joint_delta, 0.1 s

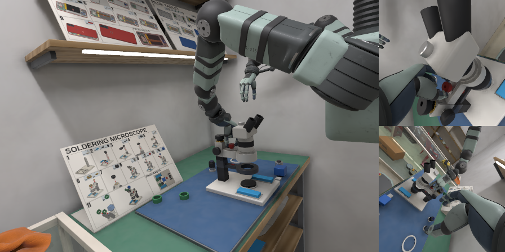R joints 153 42 21 96 18 -60 -99, 471 -239 344, -1 0 -100, 9 100 0, 65, tips 12 1 104, 20 78 106, 6 78 105, -8 34 55. L joints 126 5 28 96 -13 -30 -79, 455 -21 190, 1 1 -100, 16 99 1, 5, tips 0 -27 105, 25 -52 105, 5 -38 58, -9 -35 52. Torso joints 780. Base. Camera 41 677 420, 65 -74 -18, -76 -65 -11

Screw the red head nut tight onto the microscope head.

R501500500501500500500499t500500500i500500500m500501500r500500500 L500500500500500500500504t500503500i499495500m500500500r500500500 B500500500
